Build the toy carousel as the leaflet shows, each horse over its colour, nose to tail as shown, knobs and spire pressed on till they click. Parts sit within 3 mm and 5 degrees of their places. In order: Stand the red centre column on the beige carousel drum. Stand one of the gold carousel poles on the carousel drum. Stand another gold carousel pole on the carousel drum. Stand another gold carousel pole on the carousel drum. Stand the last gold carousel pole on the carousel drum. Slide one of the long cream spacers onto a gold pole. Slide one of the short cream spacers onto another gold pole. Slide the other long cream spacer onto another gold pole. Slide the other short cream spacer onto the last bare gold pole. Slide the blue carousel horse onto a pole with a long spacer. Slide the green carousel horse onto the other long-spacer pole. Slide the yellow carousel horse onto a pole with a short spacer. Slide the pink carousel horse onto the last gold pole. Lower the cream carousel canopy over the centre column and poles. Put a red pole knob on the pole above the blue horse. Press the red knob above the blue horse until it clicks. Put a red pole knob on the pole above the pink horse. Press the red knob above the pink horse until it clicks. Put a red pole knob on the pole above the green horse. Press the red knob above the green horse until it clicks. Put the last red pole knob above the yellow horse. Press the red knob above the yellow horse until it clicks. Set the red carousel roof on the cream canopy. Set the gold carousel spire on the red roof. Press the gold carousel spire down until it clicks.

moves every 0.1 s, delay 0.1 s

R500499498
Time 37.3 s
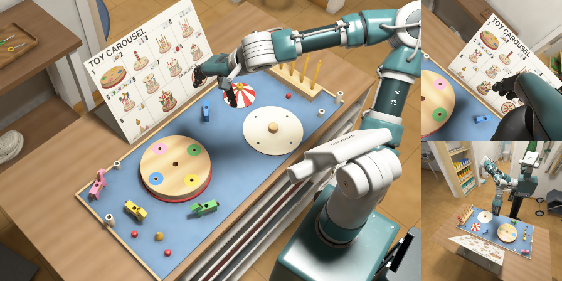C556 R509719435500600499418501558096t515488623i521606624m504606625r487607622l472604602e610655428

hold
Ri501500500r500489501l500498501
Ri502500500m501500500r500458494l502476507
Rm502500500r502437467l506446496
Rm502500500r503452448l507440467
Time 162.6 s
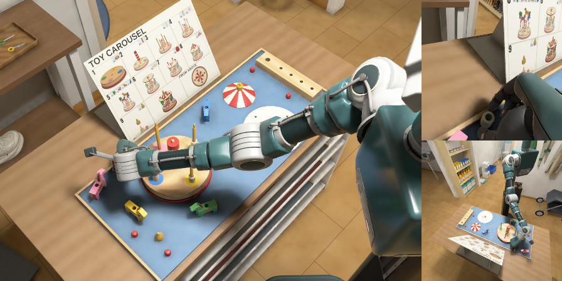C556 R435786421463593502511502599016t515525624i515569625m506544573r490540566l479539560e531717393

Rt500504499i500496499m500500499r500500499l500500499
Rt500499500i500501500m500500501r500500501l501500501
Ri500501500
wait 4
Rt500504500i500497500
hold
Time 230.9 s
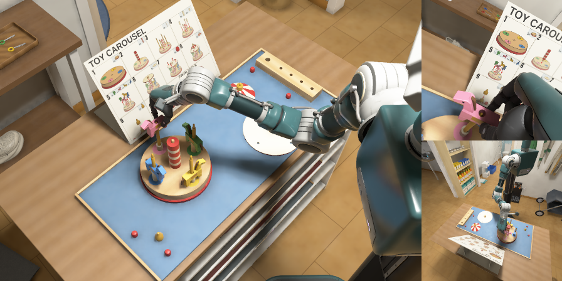C556 R470751436485597483431502573007t515531624i515562625m507545565r490541558l478541552e573731414

R501530499
R501528499
R501525498
R501518499
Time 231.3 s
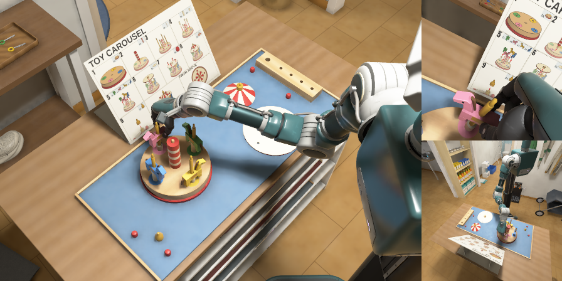C556 R470765436485597483431502573007t515531624i515562625m507545565r490541558l478541552e576733410

R501511499
R501508499
R501507499
hold
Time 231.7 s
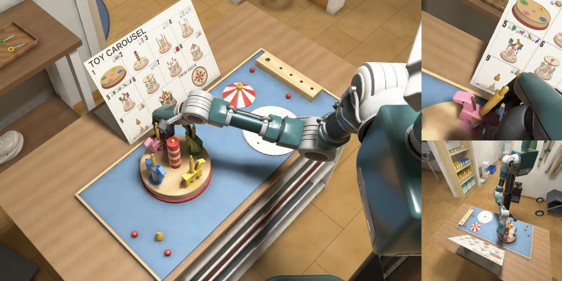C556 R470770436485597483431502573007t515531624i515562625m507545565r490541558l478541552e576733410

R501500499
hold
hold
Rt500503499i500497499
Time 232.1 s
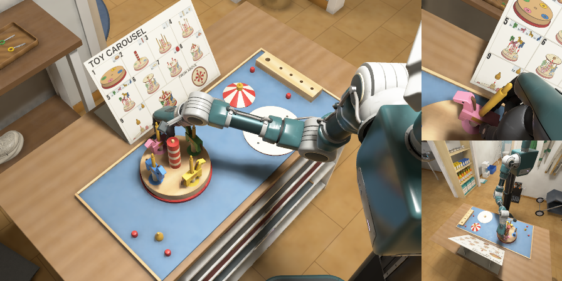C556 R470771436485597483432502573007t515531624i515562625m507545565r490541558l478541552e576733409

Rt501500500i500499500
Rt500499500i500501500
Rt500499500i500502500
Rt500498500i500502500
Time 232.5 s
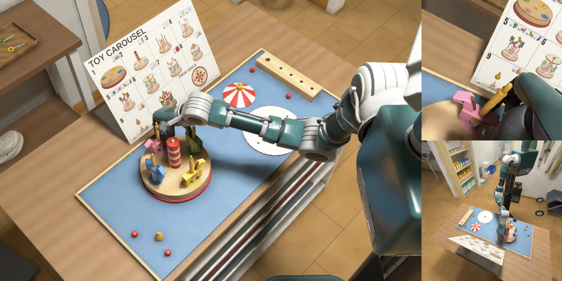C556 R470771436485597483432502573009t516530624i515563625m507545565r490541558l478541552e576733409

Rt500497500i500503500
Rt500492500i500508500m500499503r500500502l500499502
Rt500488500i500512500m500498504r500500504l500498503
Rm500500506r500499503l501498503
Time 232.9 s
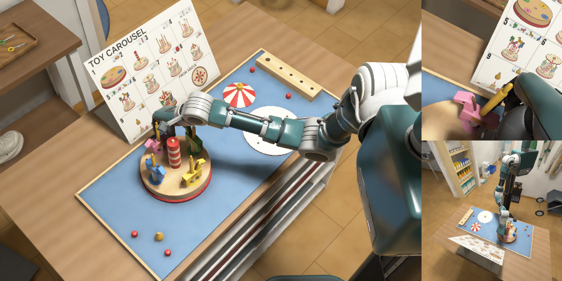C556 R470771436485597483432502573018t515524624i515570625m507544566r490541559l478540554e576733409

Rm500500506r500500502l501498503
Rr500500502
Rm500500503r500500502l500500502
R501492499r500500502
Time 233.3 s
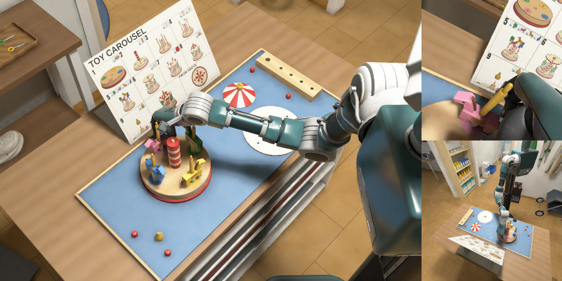C556 R470771436485597483432502573029t515516624i515577626m507543573r490541562l479538557e576733409

R501479499r500500502l500500501
R501464499r500500502l501500501
R501454500r500500502l501501501e493494513
R505451501e494492516
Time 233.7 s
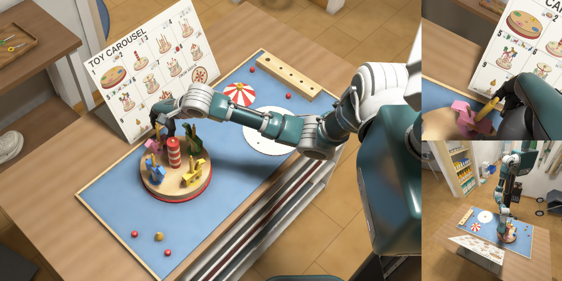C556 R470760436484597483432502573029t515516624i515577625m507544574r490541565l479538559e576732411

R513453502500498499500
R526463505501497499500
R541480509502495498500
R551492512502494497500
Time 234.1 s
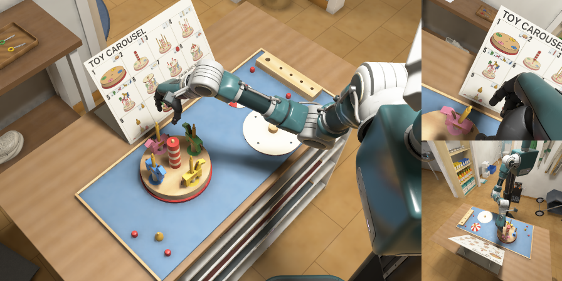C556 R478743438486598484429501571029t515516624i515577625m507544574r490541566l479539559e577730417

R554496513502493497500
R554499513502493498500
R553504512503493498500
R551510512503493498500
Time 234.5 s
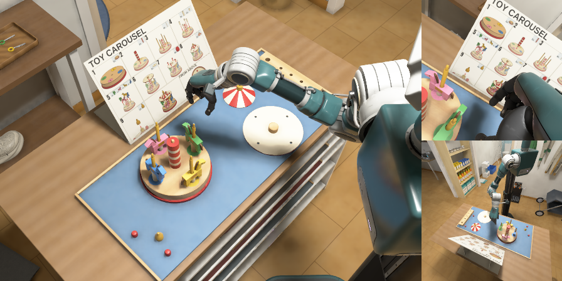C556 R504743445491599487422501562029t515516624i515577625m507544574r490541566l479539559e603727421

R550516512503494497500
R548521512503494498500
R546526511502493498500
R544530510502493498500
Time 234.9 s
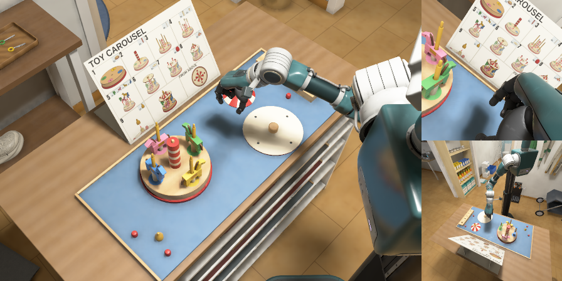C556 R522750451494599491417500555029t515516624i515577625m507544574r490541566l479539559e619722418

R542533510503494498500
R541535509503494498500
R540535509503494498500
R538534508503494498500
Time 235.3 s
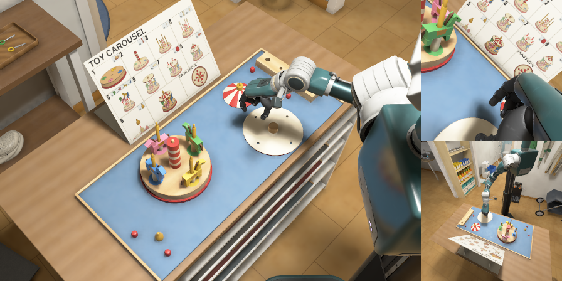C556 R541764456498600494412501547029t515516624i515577625m507544574r490541566l479539559e636715413

R534532507503494499500
R528526506503496499500e512490497
R522520505502497499500e507493499
R513512502501498499500
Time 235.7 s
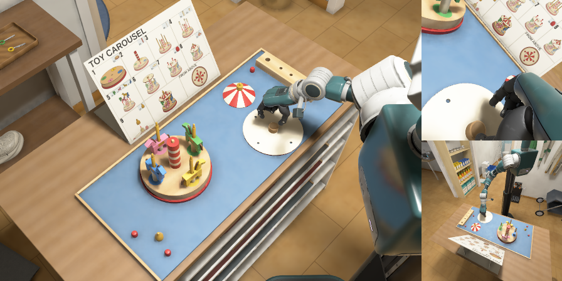C556 R554777460500600498409500541029t515516624i515577625m507544574r490541566l479539559e644709410

R505505500
R500501499
hold
hold
hold
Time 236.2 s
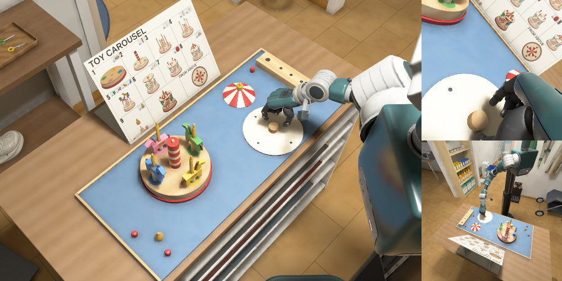C556 R557779460500600499408501539029t515516624i515577625m507544574r490541566l479539559e645707410

hold
R497500499
hold
R498500499
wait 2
R499509498
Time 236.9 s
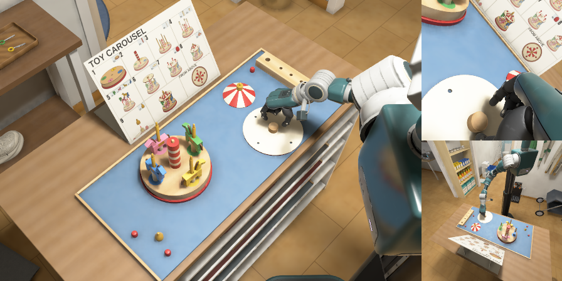C556 R556779460500600499408501539029t515516624i515577625m507544574r490541566l479539559e645708410

R500517498
R500518498501501500500
R499513499
R499507499
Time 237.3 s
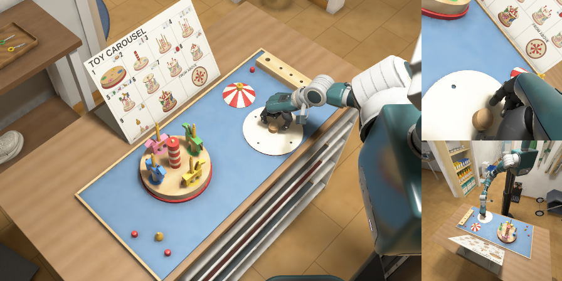C556 R556785460500600499408501540029t515516624i515577625m507544574r490541566l479539559e643710409

hold
hold
hold
Rt500505500i500495500
hold
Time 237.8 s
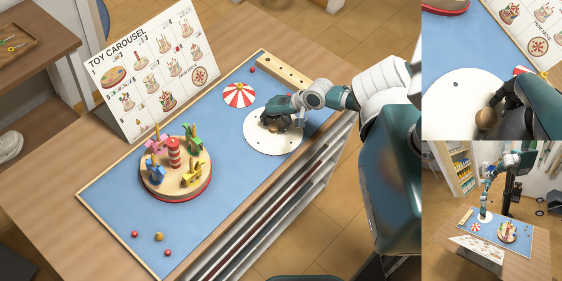C556 R556787460500600499408500540029t515516624i515577626m507544574r490541566l479539559e643710409

Rt500505500i500495500
Rt500504500i500495500
Rt500504500i500495500
Ri500495500
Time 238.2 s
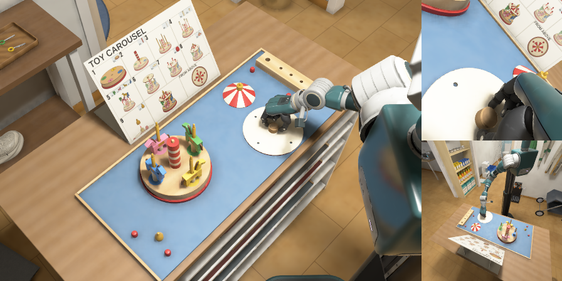C556 R556787460500600499408500540019t516522624i515570626m507544574r490541566l479539559e643710409

Rt500504500i499500500
hold
Ri501494499
Rt500510498i502486497m500500498r500500498l500500499
Rt501517495i503480494m500500497r500500497l500500497
Rt501520494i503480493m500500497r500500497
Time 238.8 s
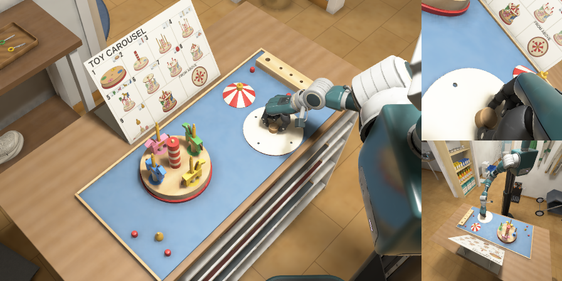C556 R556787460500600499408500540015t516525625i515568626m507544574r490541565l479539559e643710409

Rt501520494i503479494m500500497r500500497l501500497
Rm500500497r500500497
R498492498m500500497r500500497l501501498
R497480497m500500497r500500497l500500498
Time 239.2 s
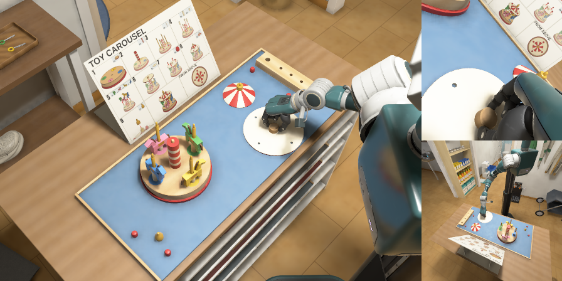C556 R556787460500600499409500540014t516526624i515567626m507544569r490541561l479539555e643710409

R491470495
R481464490t502520494m500500497r500501497l500500498
R472461486
R469460484500501500500m500500497l500501499
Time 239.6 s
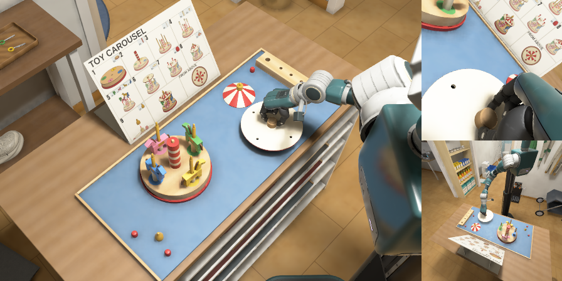C556 R553775458500600499408500540014t515526624i515567626m507544566r490541558l479540553e644709409

R469459484
R469459484500501500500t503520494m500501498r499501499l500501499
R468460484
R467461484499501500500
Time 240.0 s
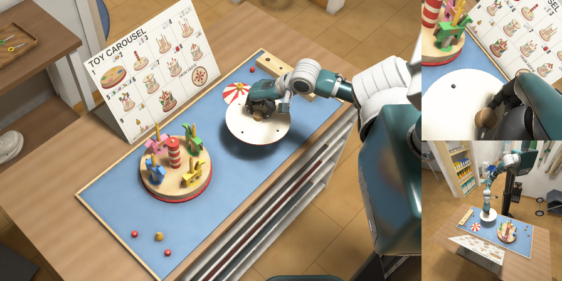C556 R540758451500600500409500541014t515526624i515567626m507544563r490542557l478541551e638713411

R465463482
R463467480500501500500
R460472479
R457477478500501500500
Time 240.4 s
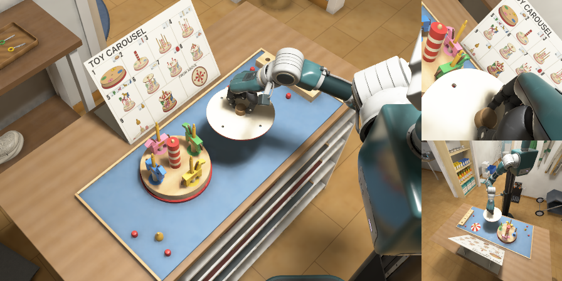C556 R525742444500600499410501543015t516526624i515567626m507545562r490542556l478541551e625718420

R455484476
R454491475500501500500
R454498475
R454504475500501500500
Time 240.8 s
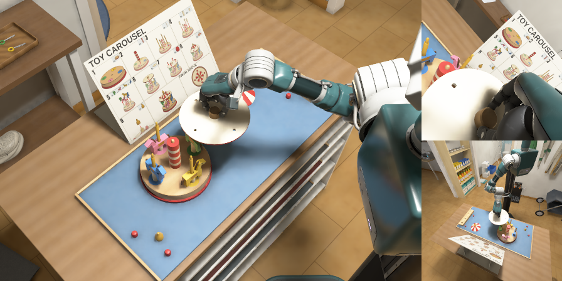C556 R504735432500600499410501544015t516526624i515567626m507545562r490542556l478541551e597724428

R457508477
R462509479500501501500
R469508482
R477506486
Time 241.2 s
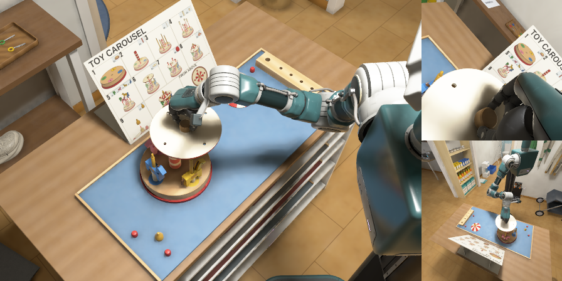C556 R487738424501600499411501545015t516526624i515567626m507545562r490542556l478541551e583726425

R486504491
R495501495
R500499498
hold
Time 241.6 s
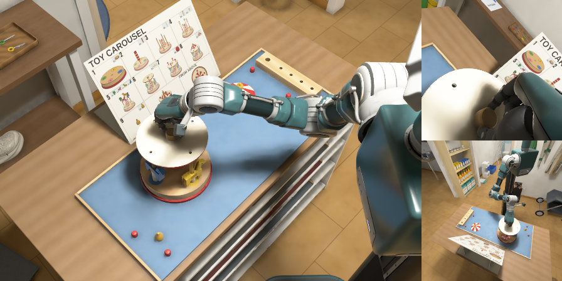C556 R480741420501600499411501546015t516526624i515567626m507545562r490542556l478541551e577727423

hold
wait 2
R503499499
hold
hold
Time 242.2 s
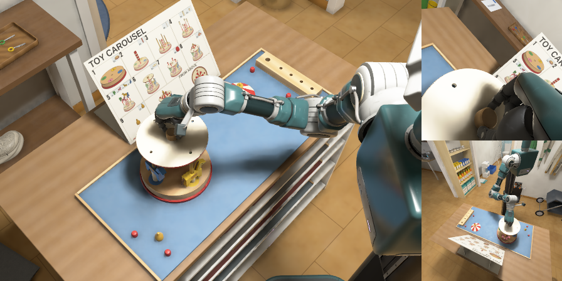C556 R481741420500600499411501545015t516526624i515567626m507545562r490542556l478541551e577727423

hold
R502501499501501501500
R502503500502502501500
R502505499
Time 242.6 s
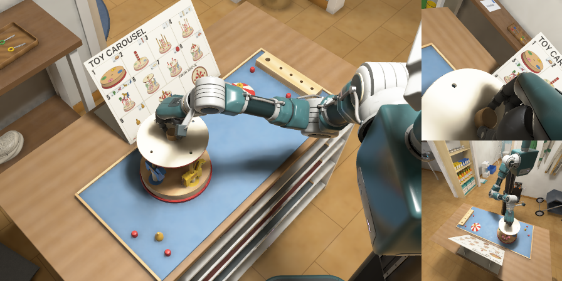C556 R481741420499600500412499547015t516526624i515567626m507545562r490542556l478541551e578727422

R501506499
R500507499
R500507499
R500507499
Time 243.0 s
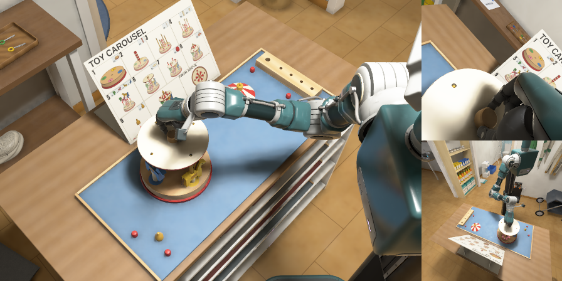C556 R480744420499600500412499547015t516526624i515567626m507545562r490542556l478541551e579728422

R501506499
R501503499
hold
hold
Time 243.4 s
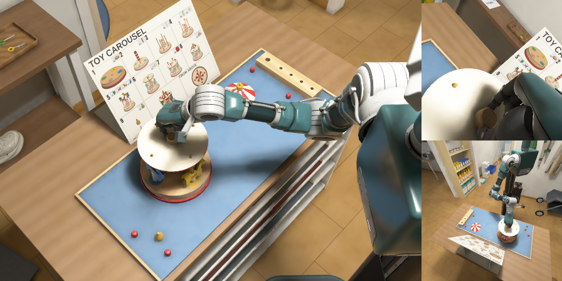C556 R480746420499600500412499547015t516526624i515567626m507545562r490542556l478541551e580728421

R501494499
R501489499
R501486499
R501488499
R501492499
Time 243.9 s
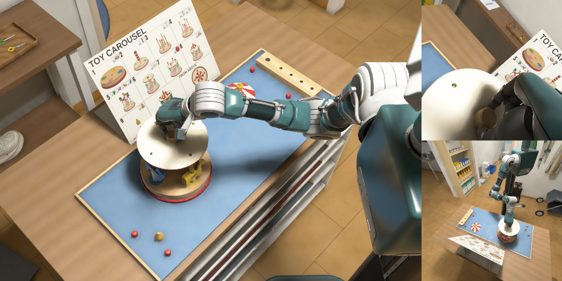C556 R480743420499600500412499547015t516526624i515567626m507545562r490542556l478541551e578728422

hold
hold
hold
R502500499
R502502498
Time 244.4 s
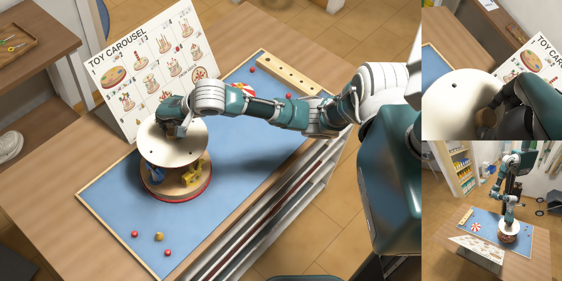C556 R480741420499600500412499547015t516526624i515567626m507545562r490542556l478541551e577727422

R502503498
R501505499
R500506499t503520494r500501500l500501500
R500506499
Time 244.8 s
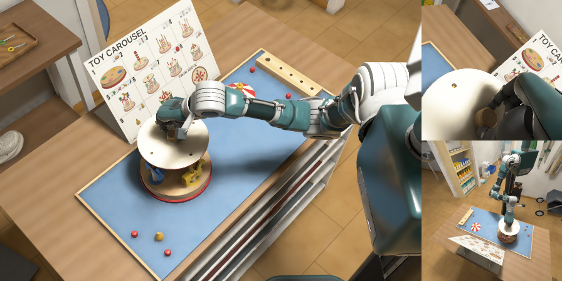C556 R481744420499600500412499547015t516526624i515567626m507545562r490542556l478541551e578728422

R501506499
R501506499
hold
R501501498
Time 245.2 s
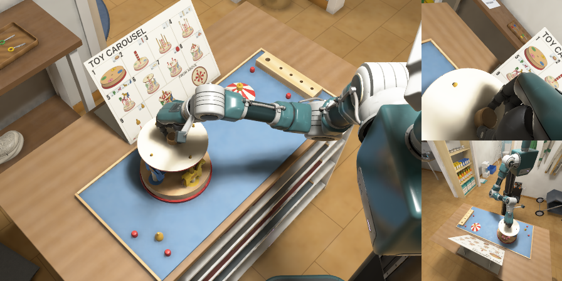C556 R480746420499600500412499547015t517526624i515567626m507545562r490543556l478542551e579728421

hold
hold
Rt502515496i502484495
Rt500505499i500495499
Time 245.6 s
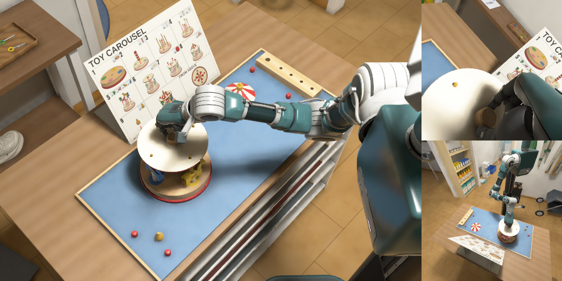C556 R480746420499600500412499547015t517526624i515567626m507545562r490543556l478542551e579728421

Rt500499500i500501500
Rt500499500i500501500
Rt500498500i500501500
Rt500498500i500502500
Rt500495500i501506500m500500502r500499501l500499501
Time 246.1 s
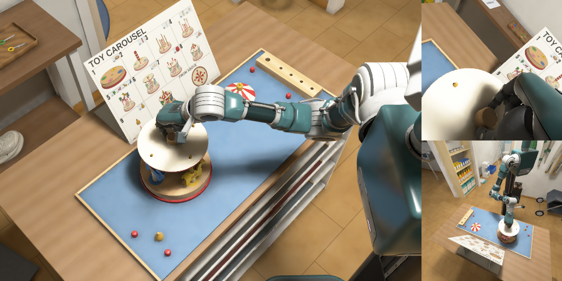C556 R480747420499600500412499547018t517524624i515569626m507545562r490543556l478542551e579728421

Rt499492500i500509500m500499506r500498504l500500503
Rt499494500i500506499m500498507r500499503l500499504
Rt499497500m499499507r500499506l501498506
Rm499500505r500499505
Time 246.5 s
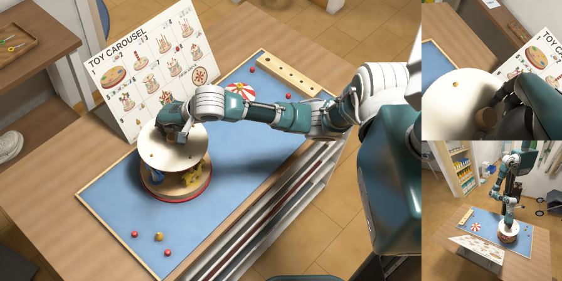C556 R480747420499600500412499547028t516517624i515577626m507543568r490541559l478541554e580728421

Rm500501504r500499505l501500502
R501497498r500500502l501500501
R498488494r500500502l500500501
R494479486500500501500
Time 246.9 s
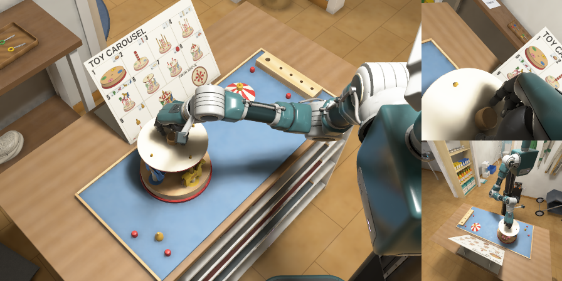C556 R480746420500600500412499547030t515516624i515577625m506544574r490540565l479540558e578728421

R487481471
R481490458l501499501
R477501451e470504478
R477510451501499501500
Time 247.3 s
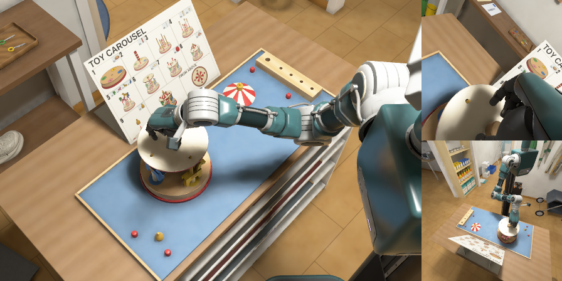C556 R475740409499600500412499547030t515516624i515577625m507544574r490540566l478539559e570729416

R479521455
R482530459500499501500
R484538464
R485542467500499501500
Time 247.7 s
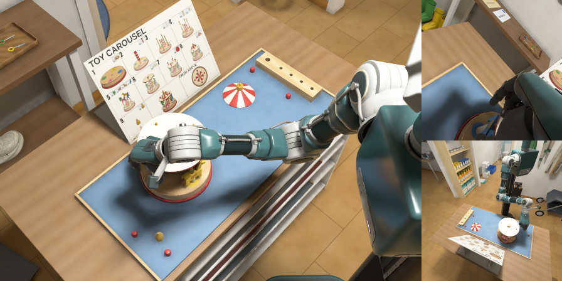C556 R465750387498600501411498546030t515516624i515577625m507544574r490540566l479539560e561732402

R486544469e494501488
R488545471500499501500e491498495
R489543474e488496498
R490538477499499501500e486495498
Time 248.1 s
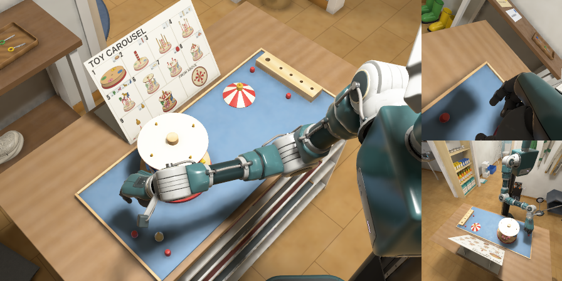C556 R459767376498600501411498545030t515516624i515577625m507544574r490540566l479539560e559732398

R492530482e487495500
R495521488e489495501
R498511494500500501500e493497502
hold
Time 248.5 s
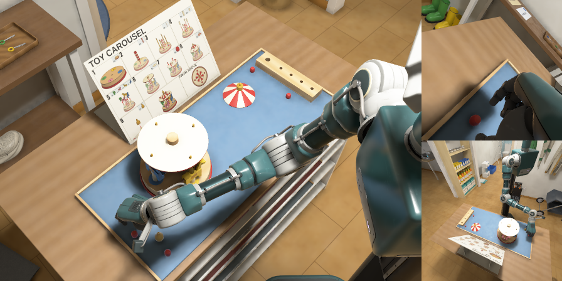C556 R455780367497600501411497545030t515516624i515577625m507544574r490540566l479539560e553730397

hold
hold
R501507499t500503500i500498500
R500514498t500505500i500496500
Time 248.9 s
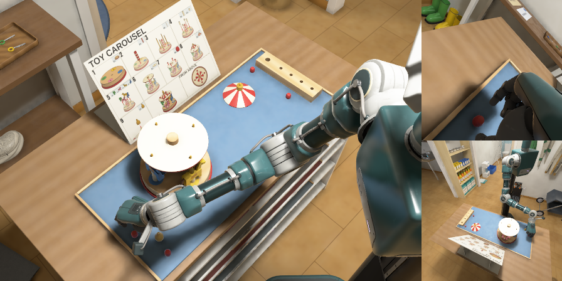C556 R455781367497600501411497545030t515516624i515577625m507544574r490540566l479539560e553730397

R500515498t500505500
R501511499t500504500i500496500
R501506499t500504500i500496500
Ri500496500
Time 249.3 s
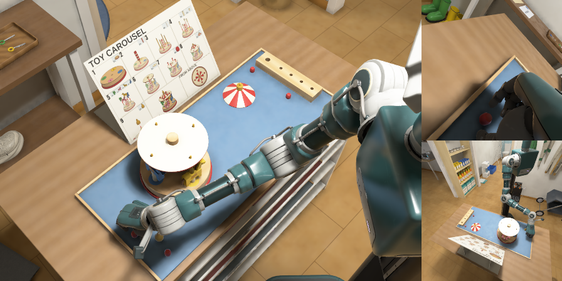C556 R454787367497600501411497545022t515522624i515573625m507544574r490540566l479539560e553730395

R501499499t500504499i500497499r500500499l500500499
Rt500501500i500499500l500501500
Rt500502500i500498500
Rt499500501i499501501
Rt499504500i499497500
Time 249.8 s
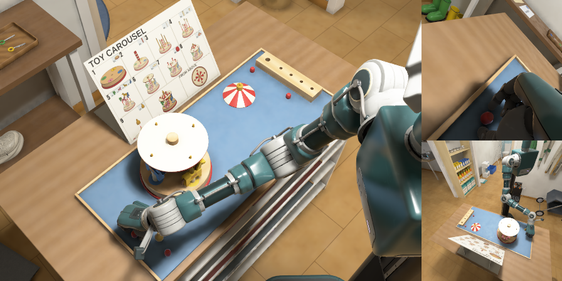C556 R454787367497600501411497545016t516525624i515569625m507544574r490540566l479540560e553730395

Rt500505500i500496500l500499500
Rt500506500i500495500
Ri500496500
Rt500504500i500496500r500500501
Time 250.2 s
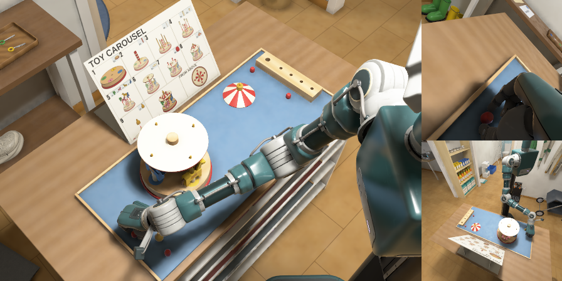C556 R454788367497600501411497545009t515531625i515565625m507544574r490540566l478539560e553730395

Rt500505500i501495500
Rt500505500i500497500
Rt500504499i500497499r500500499
Rt500505498i500495498m500500497r500500497l501501498
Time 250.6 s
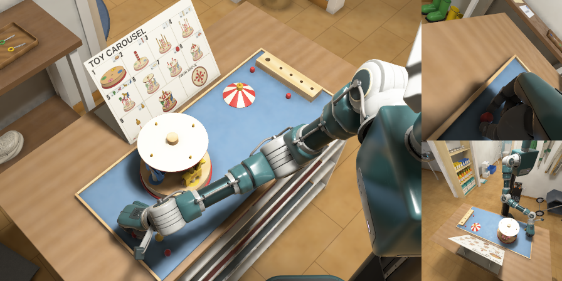C556 R454787367497600501411497545005t515533625i515563626m507544574r490540566l478539560e553730395

Rt500507498i501492498
R501497500m500500497r500500497l501500497
R501485501500499500500t501507498i501493499m500500497r500500497l500500498
R502472503500498500500
